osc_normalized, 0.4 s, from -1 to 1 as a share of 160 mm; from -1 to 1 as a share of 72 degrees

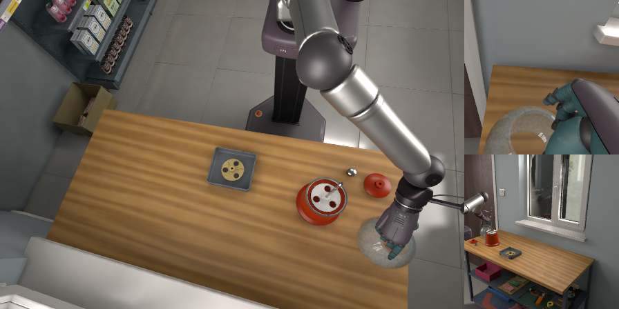R 640 376 162, 16 35 -92, 91 -42 -1, 63, tips 15 -7 124, 15 100 126, 6 43 74, -10 40 66, -22 39 59. Base. Camera 735 28 939, -31 -20 -93, -23 96 -14

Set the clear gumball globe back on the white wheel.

[0.005, -0.002, -0.091, 0.000, 0.000, 0.000, -0.32, 0.000, 0.000, 0.000, 0.000, 0.000, 0.000, 0.000, 0.000, 0.000, 0.000, 0.000, 0.000, 0.000, 0.000, 0.000, 0.000, 0.000, 0.000]
